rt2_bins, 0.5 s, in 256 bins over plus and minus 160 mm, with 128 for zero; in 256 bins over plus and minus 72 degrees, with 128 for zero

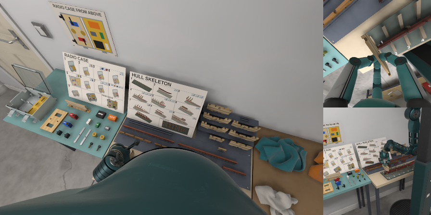R 215 199 925, 0 -4 -100, -95 -32 2, 2, tips 0 -7 151, 12 7 153, -6 3 152. Base. Camera 98 12 1642, 52 9 -85, 16 -99 0

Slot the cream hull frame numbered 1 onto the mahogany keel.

0 125 132 126 128 128 130 252 128 128 128 128 128 128 128 128 128 128 128 128
